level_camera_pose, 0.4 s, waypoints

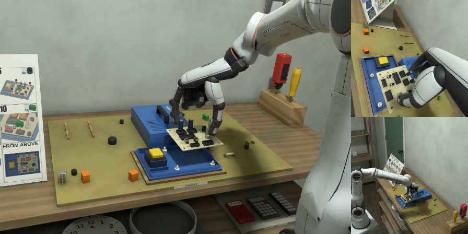R 86 383 830, 0 100 0, -89 0 46, 58, tips 21 13 177, 21 119 178, 9 64 89, -14 61 80, -31 59 73. Base. Camera 1310, 4 41 91, 100 -9 0
R522596458500600500411500546058t500500500i500500500m500500500r500500500l500500500 B500500500

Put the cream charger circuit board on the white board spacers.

R519603453500600499412500548043t501520499i501481499l501499500
